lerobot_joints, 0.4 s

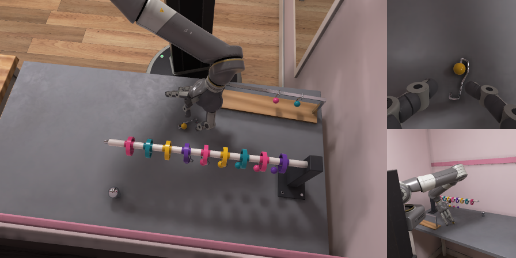R joints 53 78 62 119 96 -92 73, 546 -108 856, 16 -38 -91, -91 -41 2, 38, tips 0 -31 176, 30 125 157, 0 29 178, -30 125 157. Torso joints 859. Base. Camera 957 -191 1784, -37 7 -92, 20 98 0
{"j1.pos": 53.5, "j2.pos": 77.9, "j3.pos": 61.9, "j4.pos": 119.1, "j5.pos": 96.0, "j6.pos": -92.0, "j7.pos": 73.2, "grip.pos": 25, "thumb_x.pos": 0.0, "thumb_y.pos": -31.4, "thumb_z.pos": 176.2, "index_x.pos": 30.3, "index_y.pos": 124.6, "index_z.pos": 157.0, "middle_x.pos": 0.0, "middle_y.pos": 29.4, "middle_z.pos": 178.4, "ring_x.pos": -30.3, "ring_y.pos": 124.6, "ring_z.pos": 157.0, "t1.pos": 859.0, "forward.pos": 0.0, "left.pos": 0.0, "turn_left.pos": 0.0}

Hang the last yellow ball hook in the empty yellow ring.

{"j1.pos": 47.8, "j2.pos": 76.4, "j3.pos": 59.8, "j4.pos": 112.7, "j5.pos": 105.8, "j6.pos": -96.5, "j7.pos": 80.4, "grip.pos": 25, "thumb_x.pos": 0.0, "thumb_y.pos": -31.8, "thumb_z.pos": 176.1, "index_x.pos": 30.3, "index_y.pos": 125.2, "index_z.pos": 157.1, "middle_x.pos": 0.0, "middle_y.pos": 30.0, "middle_z.pos": 178.5, "ring_x.pos": -30.3, "ring_y.pos": 125.2, "ring_z.pos": 157.0, "t1.pos": 859.0, "forward.pos": -0.2, "left.pos": 0.0, "turn_left.pos": 0.0}
